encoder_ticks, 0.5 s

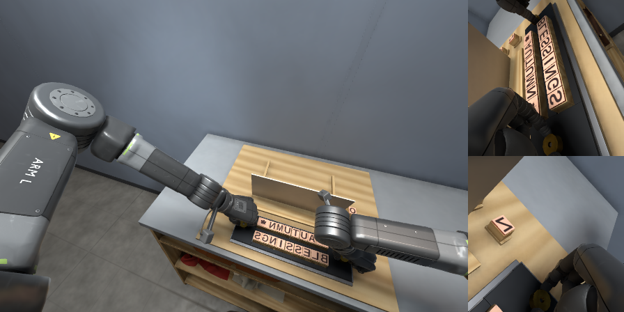R joints 62 49 -93 122 51 -115 163, 319 -281 904, 0 0 -100, 3 -100 0, 10, tips 15 30 124, 16 64 125, 7 45 63, -10 42 56, -22 42 51. L joints 101 21 -138 109 38 -11 37, 388 16 906, 21 1 -98, -4 100 0, 10, tips 15 -30 124, 15 -64 125, 6 -45 62, -10 -43 56, -22 -41 51. Torso joints 390. Base. Head 7 42. Camera 75 9 1488, 73 9 -67, 12 -99 0
2755,2610,986,3441,2623,735,3901,10,15,30,124,16,64,125,7,45,63,-10,42,56,-22,42,51,3194,2292,479,3287,2486,1924,2464,10,15,-30,124,15,-64,125,6,-45,62,-10,-43,56,-22,-41,51,390,0,0,2048,2126,2529

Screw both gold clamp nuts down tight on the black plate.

2756,2612,987,3442,2624,735,3900,0,17,39,122,17,56,123,7,45,63,-11,43,56,-21,42,51,3186,2297,492,3288,2515,1914,2429,0,16,-39,122,17,-54,122,6,-45,62,-10,-44,56,-21,-41,51,390,0,0,2048,2126,2529
